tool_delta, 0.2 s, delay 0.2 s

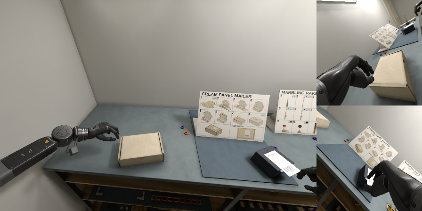R 557 503 210, -7 95 31, -20 -32 93, 8, tips 15 30 124, 15 63 125, 6 44 74, -10 41 66, -22 39 60. L -227 504 425, 46 86 23, -68 51 -52, 5, tips 15 -37 125, 24 -56 126, 6 -57 125, -10 -40 66, -22 -39 59. Base. Head 0 35. Camera 650, 0 57 82, 100 0 0

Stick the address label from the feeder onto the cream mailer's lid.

R422462492489503493501t500500500i500501500m500500500l500500499 L501500500500500500501i500500500m500500500r500500500l500500500 B500500500
